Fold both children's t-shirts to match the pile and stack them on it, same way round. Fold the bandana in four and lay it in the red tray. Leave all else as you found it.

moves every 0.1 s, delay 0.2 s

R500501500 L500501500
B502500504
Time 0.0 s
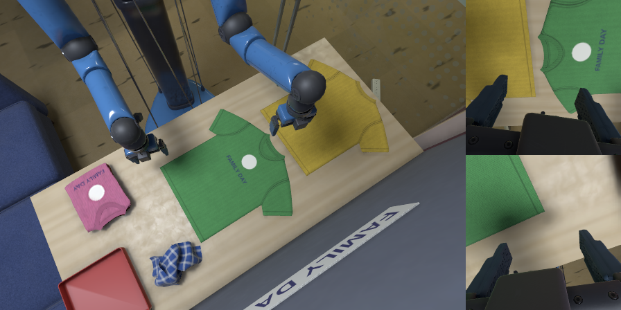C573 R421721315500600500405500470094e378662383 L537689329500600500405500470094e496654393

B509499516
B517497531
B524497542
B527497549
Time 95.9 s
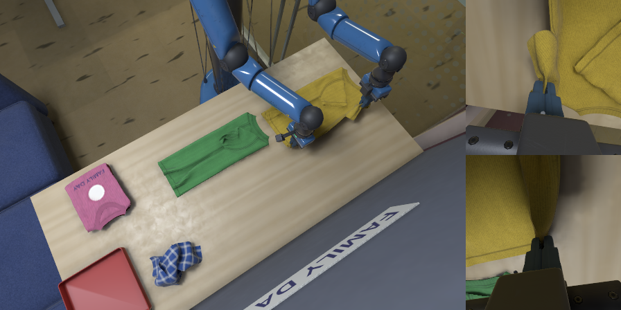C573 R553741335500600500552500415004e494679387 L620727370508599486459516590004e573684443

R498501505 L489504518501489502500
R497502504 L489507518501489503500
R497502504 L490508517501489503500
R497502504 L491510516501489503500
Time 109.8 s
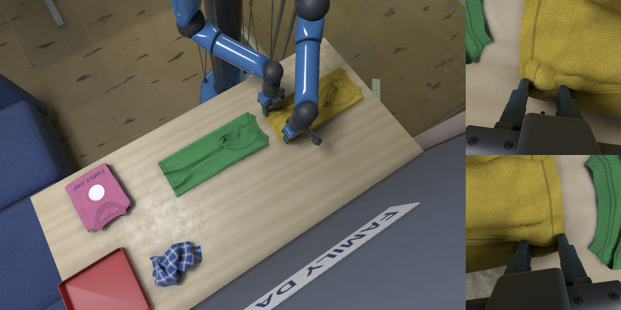C573 R533747371510598486415501448036e458674418 L552747342500600500585500552036e554655414

hold
R499503499500500501496 L500504501500500500495
hold
R500504500500500500494 L501504501501500500494
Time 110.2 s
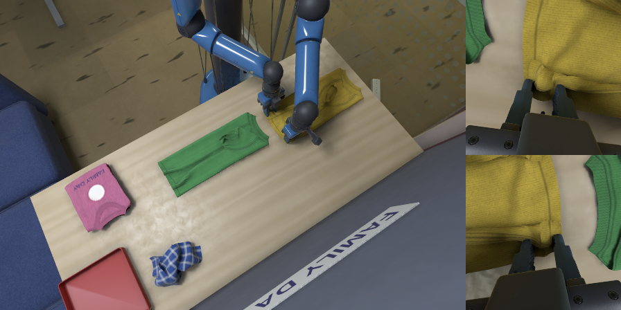C573 R533747371510598485415501448026e458674418 L552747342500600499585501552026e554655414

R500504500500500500500
R499504500500500501495 L500504501500500500495
hold
R499504500500500500493 L500505501500500500493
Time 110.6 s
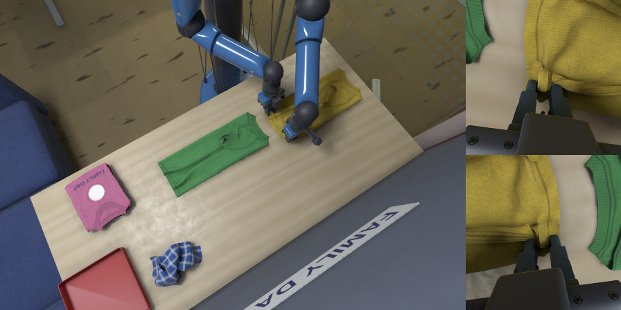C573 R533747371510598485415501448017e459674418 L552747342500600500585500552017e554655414

hold
R499504499501500500494 L500504501500500500494
R500504499501500501494 L501505501500500500494
R500505500 L501505501
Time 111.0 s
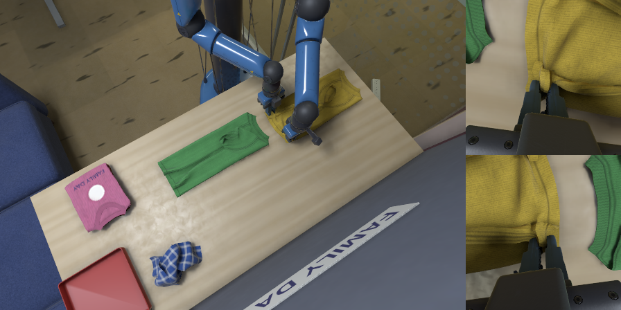C573 R533747371510598485415501448008e458674418 L552747342500600500585501552009e554655414

hold
R499504500
hold
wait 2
R500502500 L501502502
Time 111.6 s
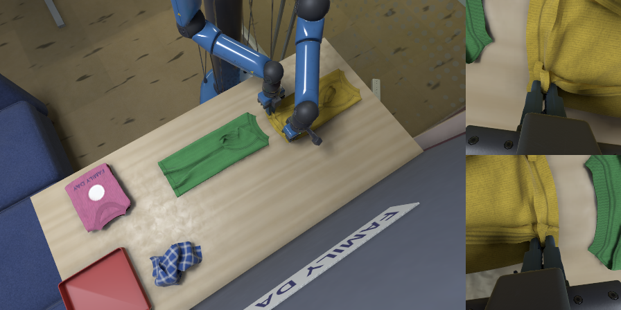C573 R533747371509598485415500448007e459674418 L552747342499600500585501552009e554655414

R500499501500498501500 L501500502501499499500
R501495501 L502497502501498499500
R502492501500498500500 L502493502500498500500
R503489502501498499500 L503489502499498501500
R503487503501499498500 L503487502498499501500
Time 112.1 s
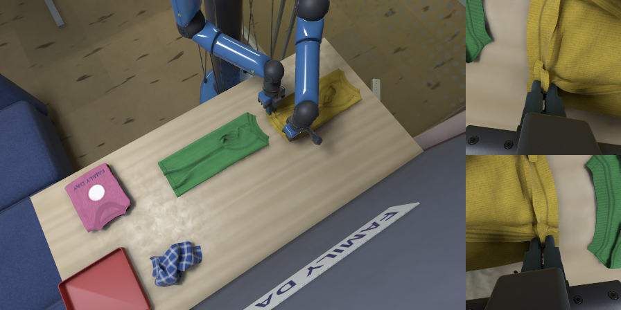C573 R533746371509599485416500446007e458674418 L552746342500600501584499554008e554656415

R504484502501500497500 L504484502498500502500
R505482503502500496500 L505482504498500502500
R507479504502500496500 L507479504497500502500
R508476504501500496500 L508477504497500502500
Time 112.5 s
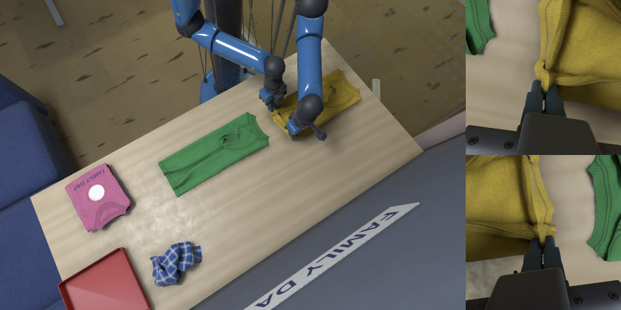C573 R534739372512598487417503445007e457674418 L554740343498600498584503555008e555660421

R510473505501500496500 L509474504498500503500
R510472505502500496500 L510472505498500503500
R511471505502500496500 L510470505497500503500
R511469505502500496500 L510470506497500503500
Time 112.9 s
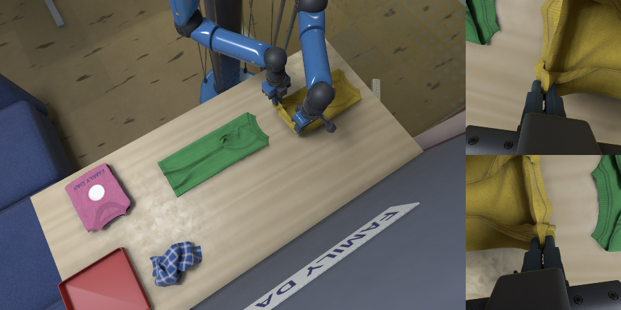C573 R537730373518598489417509445007e457674419 L557730344495600494583507555008e557664428

R511468505502500496500 L511469505497500502500
R511469505502500495500 L511469505497500503500
R511469505502501494500 L511468504496499503500
R511469504501501494500 L511469504495498503500
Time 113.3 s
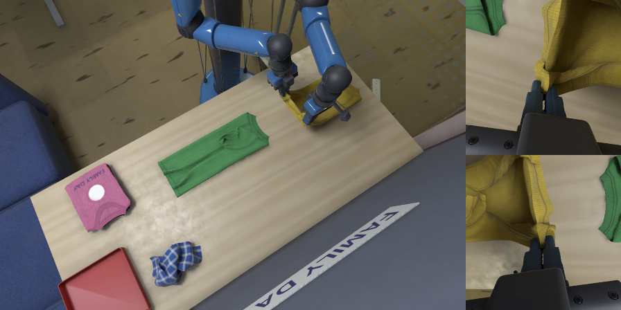C573 R542714376524597492418516446007e459674417 L562715347491599489583514554008e559666433

R511469504501500494500 L511469504493498504500
R512469504501500493500 L512469504492498505500
R513469503500500493500 L513469503492497505500
R513468503500500493500 L513469502492497504500
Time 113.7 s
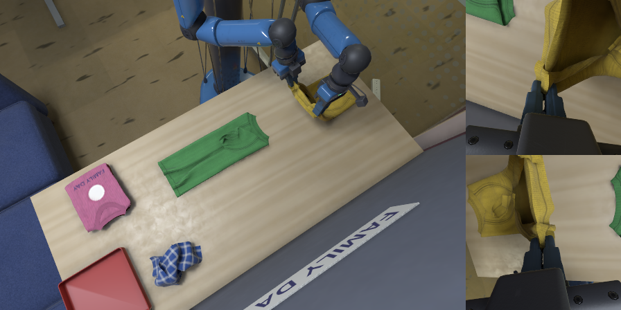C573 R547700378533594493419525447007e462675416 L567700349486597480581523554008e562667435

R514468502500500493500 L513469502492497504500
R513469501500500493500 L513469501492497505500
R512470500501500493500 L513470500492498505500
R511470499501500493500 L512471500492498504500
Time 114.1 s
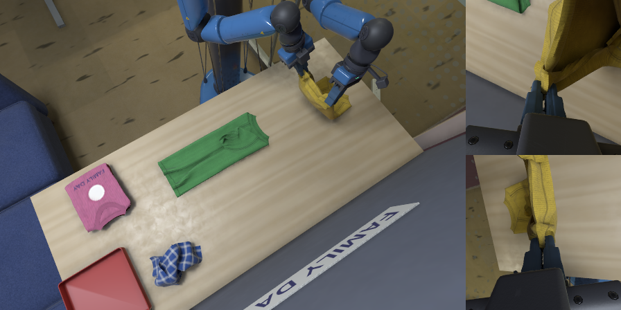C573 R553686379543590493422533447007e467674413 L573686350480593468577535554008e565668438

R510471497500501493500 L511471499493497504500
R508473497500501493500 L511472498493497504500
R507473496498499494500 L510473498493497504500
R505474494496498495500 L509474498493496504500
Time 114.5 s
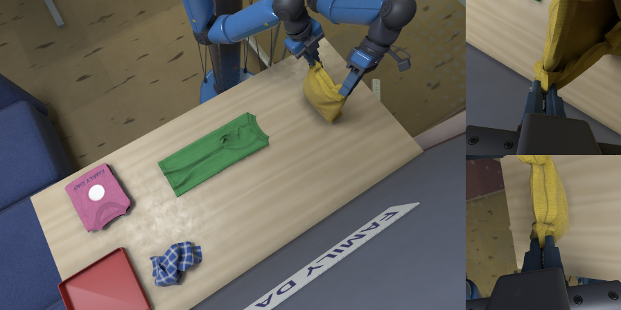C573 R558672378552585493426541447007e473674410 L578672350476587456572546552008e568667437

R504476493494498496500 L509476496494494504500
R504477492492497498500 L508477495495493504500
R503478491491497499500 L508478495496493503500
R503480490491497499500 L508480495496493503500
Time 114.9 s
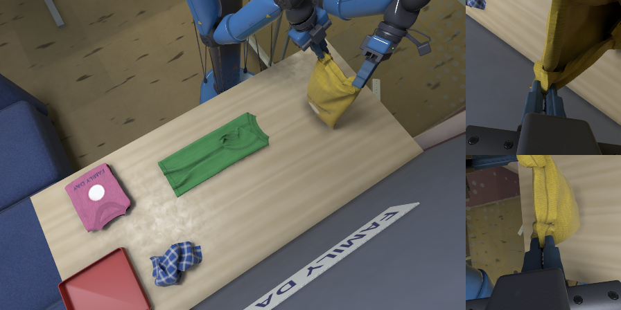C573 R561660376559580490430544443007e479673407 L583660349474580446565556552008e572666435

R502482489492497499500 L507481495496493503500
R501482489492497498500 L506483495496494503500
R501484490492497498500 L506484495497495503500
R501486491493498499500 L506485495497495503500
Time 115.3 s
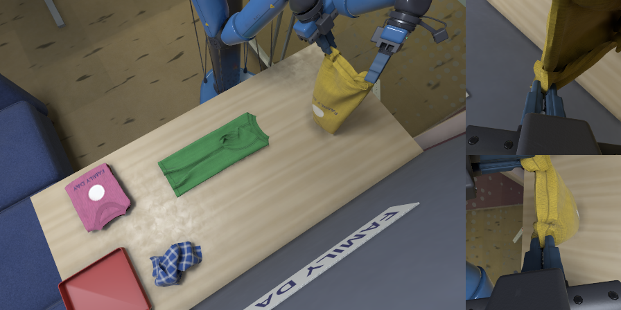C573 R562651372561578483434537435007e486671403 L586651347477575439557562555008e575664432

R501487491494498499500 L505487495497495502500
R500489492495498499500 L504490496497496502500
R500494496 L502494498
hold
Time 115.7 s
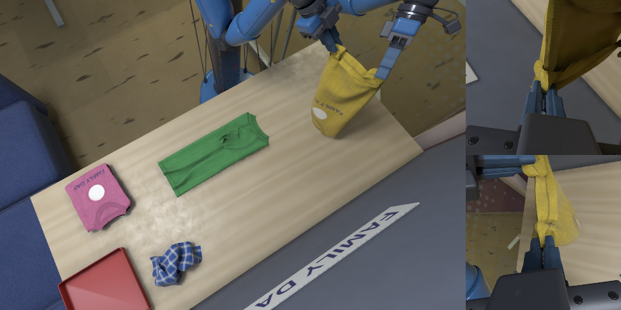C573 R562644367563574477437531429007e490669401 L589644344478572434550567556008e577662430

hold
hold
hold
hold
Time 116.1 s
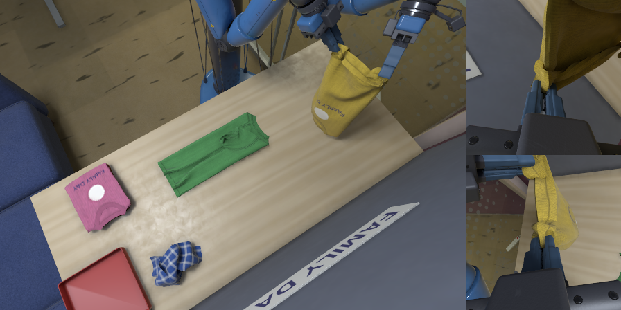C573 R562642366563573476438530428007e491669400 L589642344479570432548568555008e577662430

hold
hold
hold
hold
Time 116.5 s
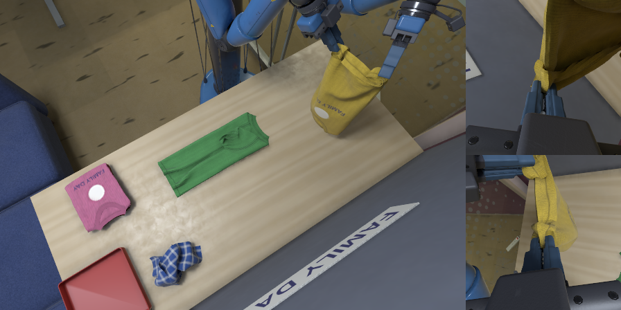C573 R562642366563573476438530428007e491669400 L589642344479570432548568555008e577662430

hold
hold
hold
hold
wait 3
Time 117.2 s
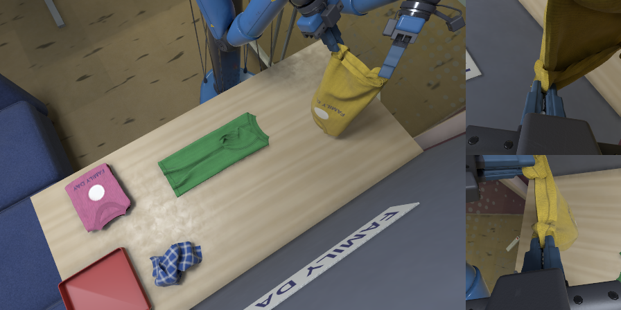C573 R562642366563573476438530428007e490669400 L589642344479570432548568555008e577662430

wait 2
R500499496497498501500 L502500498500498501500
R500498493494496503500 L504499497500496501500
R501498491492494503500 L505498496500495501500
R501498490491493503500 L505498496499495502500
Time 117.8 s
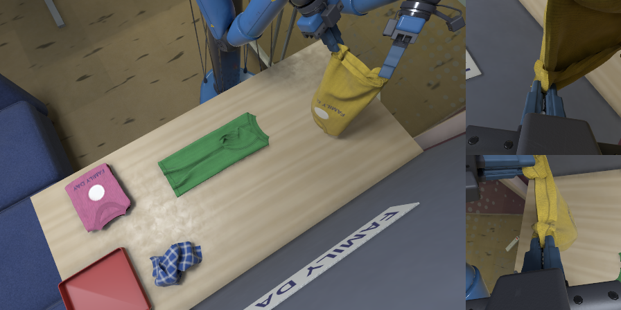C573 R562642365563573475438528426006e491669399 L589642343479570432547568556008e577662429

R501498489490493504500 L505498496499495503500
R501498488489493504500 L506498496499494503500
R501498487488492504500 L507497495499494503500
R502497486488492504500 L507498494500493503500
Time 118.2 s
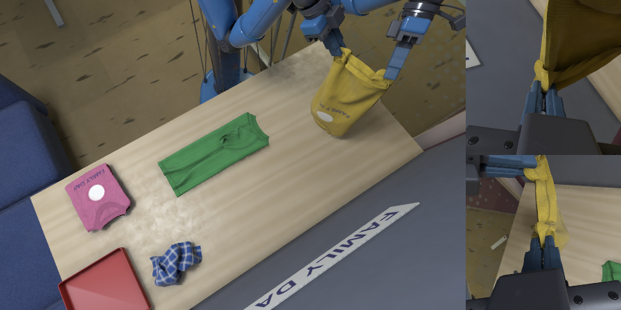C573 R563641362562573472444517419006e493668398 L591641342482569430542570558008e578661429

R502497484487491505500 L508498494500493503500
R502498483486491505500 L507497494499493503500
R503499483485490505500 L508498494499492503500
R503499483485490505500 L507499493499491503500
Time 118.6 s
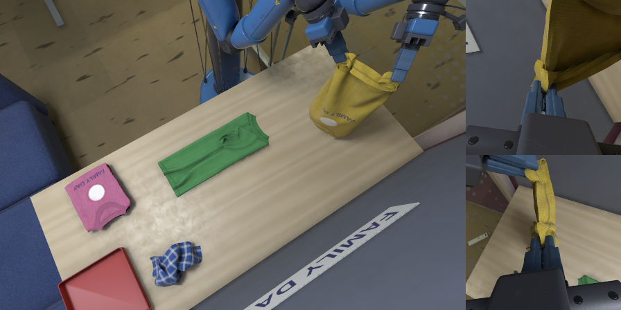C573 R564640356561572467454498411006e494667396 L594640339486568428533572562008e578660428

R503499482487491506500 L507499493499491503500
R503499480488492507500 L507500493499491502500
R505499479488492507500 L508500493499491502500
R505500479488492508500 L508500493499491502500
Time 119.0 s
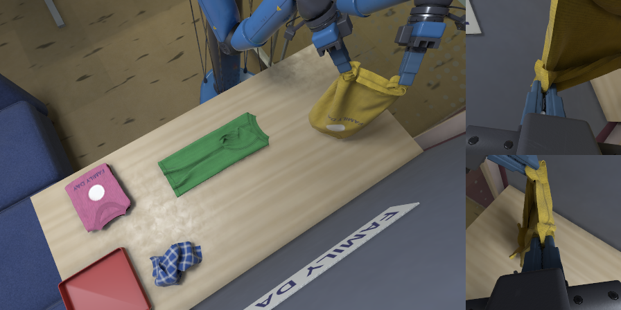C573 R565639347560569460470472409006e494666394 L598639336492567426520574564008e578660427

R505500478488493508500 L508500492499490502500
R505500478488493508500 L507500492500490502500
R506500478488492508500 L507500493500490502500
R506500478487492507500 L506500493499490502500
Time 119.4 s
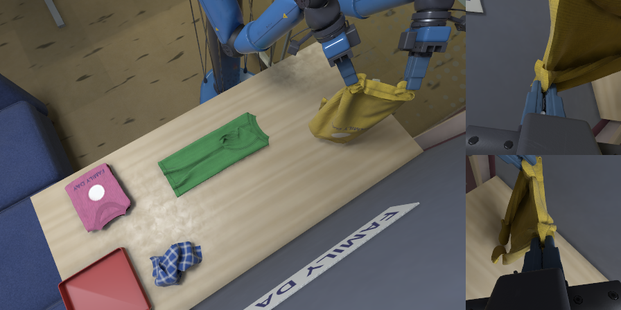C573 R567639338557569455484456412006e497664391 L601639333500566425510575565008e577659425

R506500479487492507490 L506500493499490502500
R506500480488492508500 L505500493499491502500
R506500481491494507500 L504500494499491502500
R506501482493496506500 L504501495499491502500
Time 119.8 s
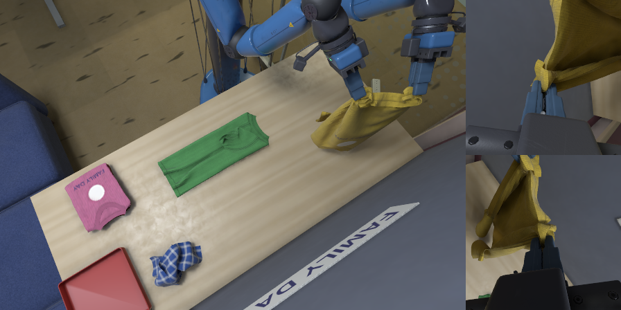C573 R570638327555566448503437422006e498663388 L605639329510565425496576565007e576658423

R506501483494497505500 L503501495499492502500
R506500483495497505500 L503500495499492502500
R506500484495497505500 L503500495499492501500
R505501485495498505500 L503501496499493501500
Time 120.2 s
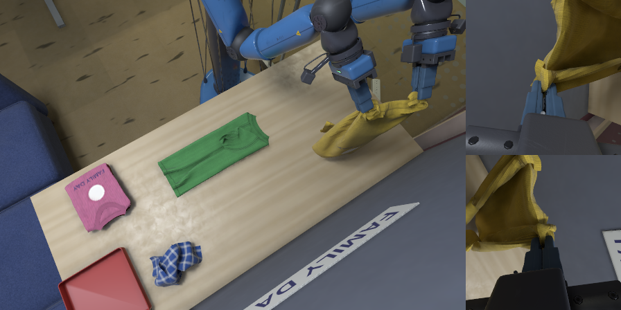C573 R573639319552565445515429431005e501660385 L607639326518565426485576563007e575658422

R505501486495498505500 L502501496499493501500
R505501488495497504500 L501501496499493501500
R505501489496497504500 L501501497500494501500
R504500489496498504500 L502501498500494502500
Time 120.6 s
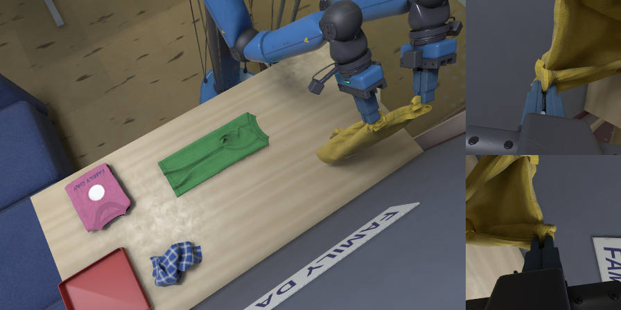C573 R575639312549565442523426437005e503658382 L608639324525564428477577560007e574657420

R504501490496498504500 L501501498499494502500
R504501491496498503500 L501501498499495501500
R504500492497499503500 L501501498500496500500
R503500494498499502500 L501501499500496500500
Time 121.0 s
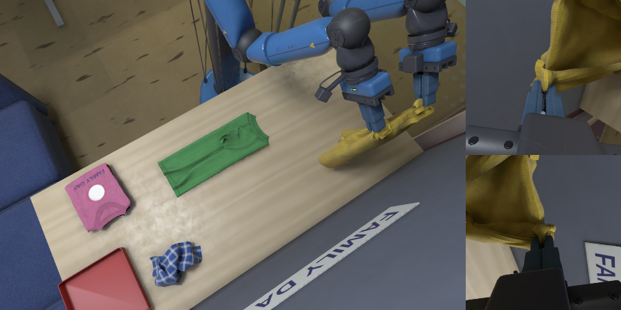C573 R577639307548564440530424442005e505656380 L609639323530564430470576557007e572657419

R501501497
R500501499499500501500
hold
hold
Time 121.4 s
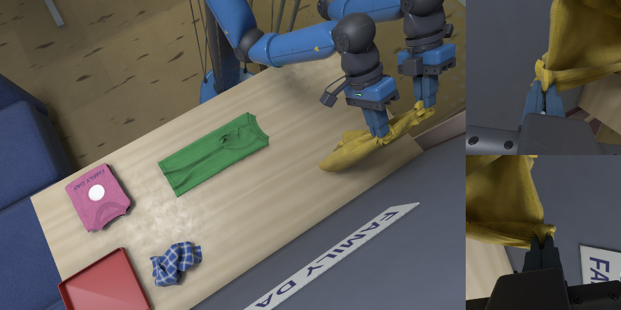C573 R579639304547564439533423445005e506655379 L609639322534564431467576555007e572656418

hold
hold
hold
hold
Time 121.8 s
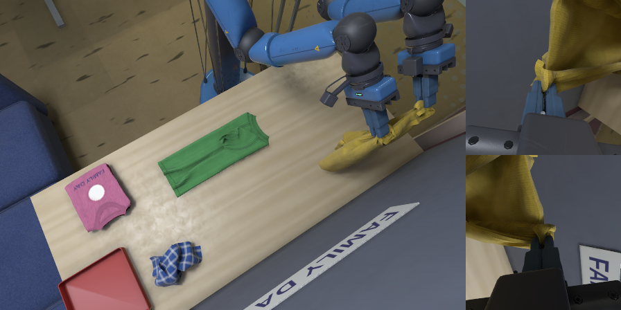C573 R579639304546564438533423446005e506655379 L609639322534564431467576555007e572656418

hold
hold
hold
hold
hold
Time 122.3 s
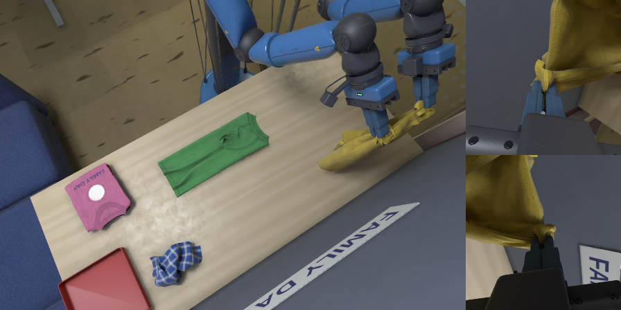C573 R579639304546564438533423445005e506655379 L609639322534564431467576555007e572656418

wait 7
R499505501 L499504501
R498510502500499500500 L499509502499500501500
R498513503 L498512503
R497514504 L497513504
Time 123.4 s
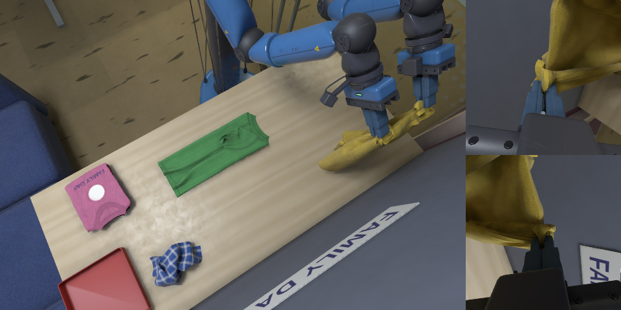C573 R579640304546564438533423445005e506655379 L609640322534564431467576555007e572657419

R496515506 L497515506
R496516507500500500500 L496516507
R495516508 L495516508
R494517510501500500500 L494517509
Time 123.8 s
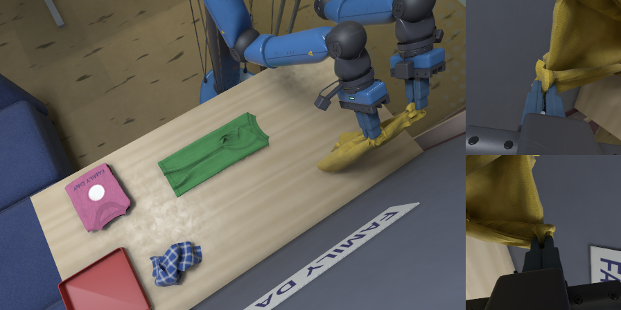C573 R577646305547564439534423446005e502658382 L608645324533564431466577555007e570660423

R493519513 L493519513500500501500
R493519516501500501500 L492519516501500501500
R491519518502500502500 L491519518502500501500
R490519520 L491519520502500501500
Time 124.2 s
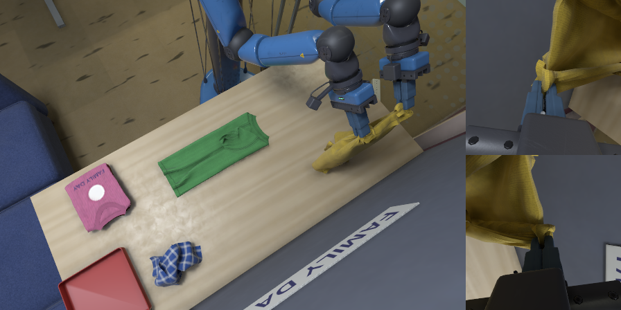C573 R575653310547564439533424445005e498663387 L605653328533564431466576555007e568664430

R490520520502499501500 L491520520502500502500
R491520520503499502500 L490520520503500502500
R491521519503500502500 L490520519503500502500
R490521519503500502500 L490521519503500502500
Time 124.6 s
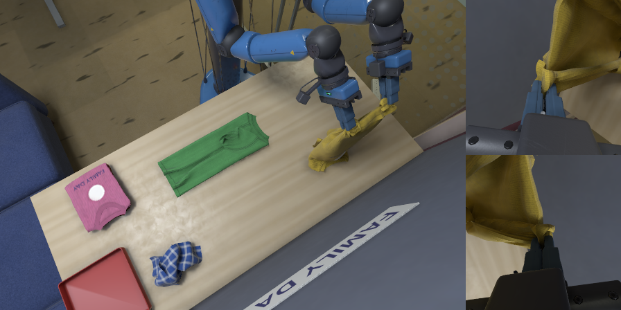C573 R571661318546567441535426443005e492667393 L602661337532567433464574557007e565668439

R490521519503500502500 L490521519503500502500
R490521520504500502500 L490521520503500502500
R490520520504500502500 L490520520503500502500
R490520519503500503500 L490520519503500502500
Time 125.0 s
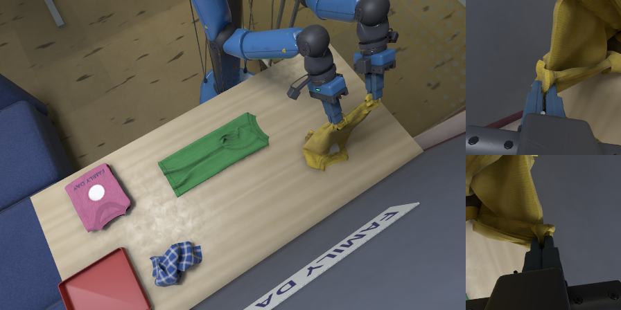C573 R567669326544570444537429440005e485670399 L598669344530570435463571560007e562671448

R490520519503500503500 L490520519503500502500
R490520519503500502500 L491520519504500502500
R491520518503499502500 L491519518504500502500
R491519518503499502500 L491519518503500502500
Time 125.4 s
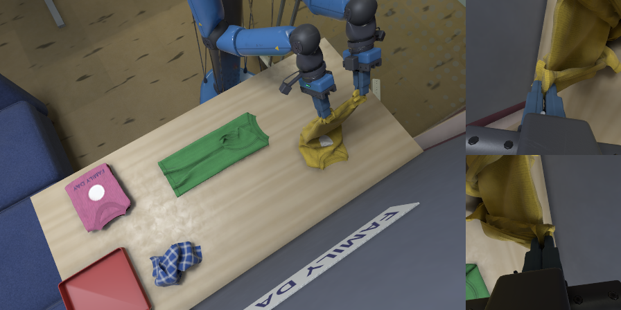C573 R562679335541575448539434436005e479672404 L593679354527574439461567563007e559674457

R491518518503500502500 L491519518503500502500
R491517517503500502500 L491518517503500502500
R491517516503500502500 L491517516503500502500
R492516515503500501500 L492516515503500502500
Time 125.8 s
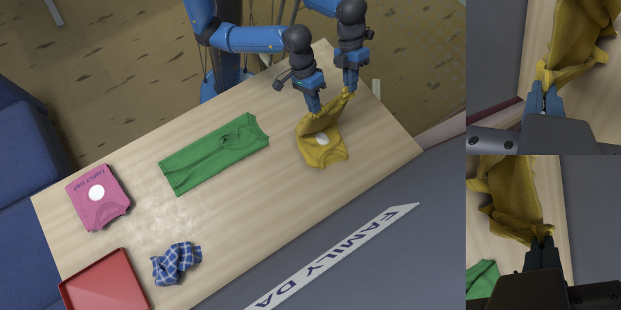C573 R558687343539578452541438433005e473674409 L589687362525578443459562567007e557674466

R492516515503500501500 L492515514502500502500
R493515514503500502500 L493514514502500502500
R493513513503500502500 L493513513502500502500
R494512512 L494512512502500501500
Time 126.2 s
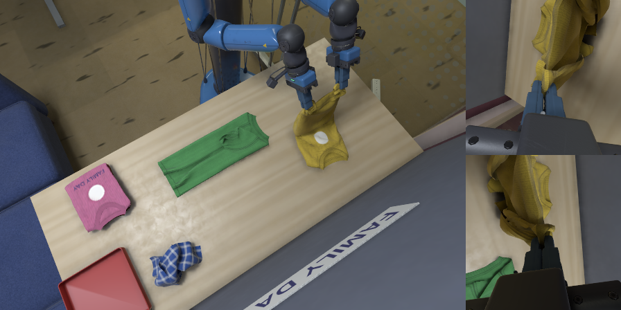C573 R555694350538581455542442430005e467674413 L585694368523581446457558569007e555674473

R494512511502500501500 L494512511502500501500
R494511510502500501500 L494511510502500501500
R495510509502500501500 L495510509502500501500
R496508507 L496508507502500501500
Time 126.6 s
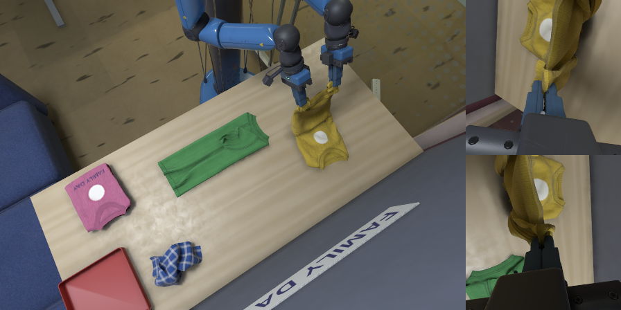C573 R552699355536583458543445429005e463675415 L582699374521583448456555571007e554674479

R498505504501499501500 L498505504501500501500
hold
hold
L500500500
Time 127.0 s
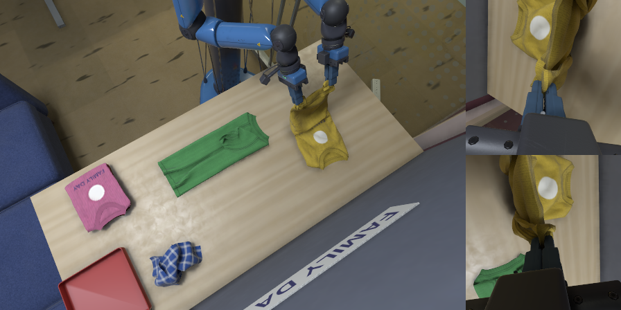C573 R550702359535584459544447428005e461675416 L581702377520584450456553572007e553674481

hold
hold
hold
R498504503 L498504503
R496507506501500501500 L497508506501500501500
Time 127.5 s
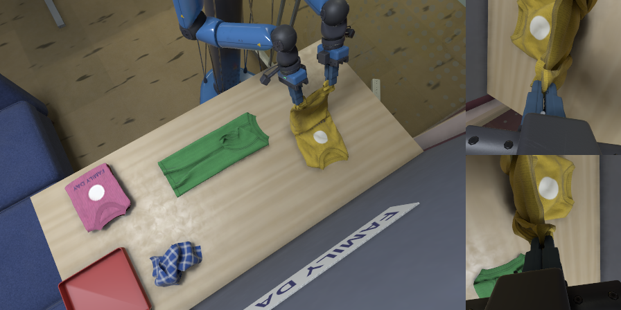C573 R550702358535585460544447428005e461675416 L581702377520584450456553572007e553674482

R495510507 L495510507
R495511508502500501500 L495511508501500501500
R494512510 L494512510502500501500
R494513511502500501500 L493513511502500501500
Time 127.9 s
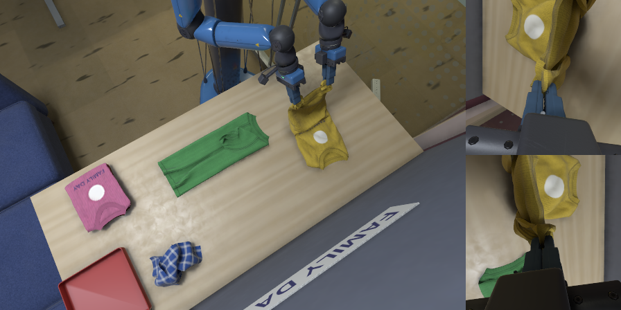C573 R549705361534585461545448427005e459674417 L579705379519585451455552573007e553674484

R493514511 L493515511502500501500
R492515511502500501500 L493516512502500501500
R492516512502500502500 L492516513502500501500
R492517513502500502500 L492516513502500501500
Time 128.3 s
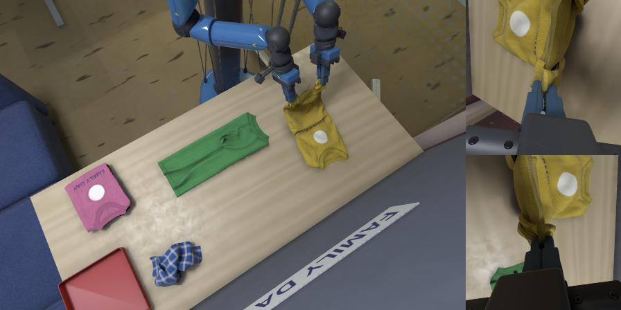C573 R546710365533586462545450426005e455674419 L577710383518587453454549574007e552673488

R491517514502500501500 L492516513502500501500
R491517514503500501500 L491518515503500502500
R491518515503500502500 L490518515
R490519515503500502500 L490518515502500501500
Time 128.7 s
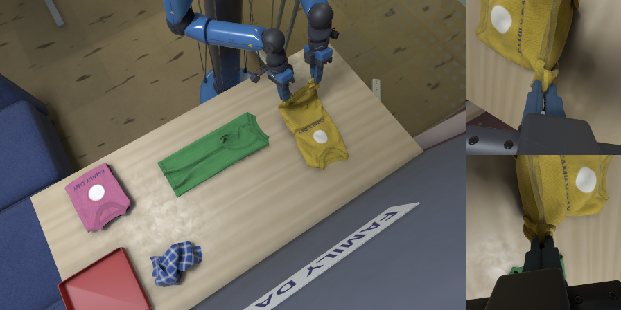C573 R542718371531588465546454424005e450674420 L573718390517588456454546576007e552671494

R490518515502500501500 L491518515503500502500
R490518515502500501500 L491518516503500502500
R490518515503500502500 L490518515502500501500
R490518516503500502500 L490518516502500501500
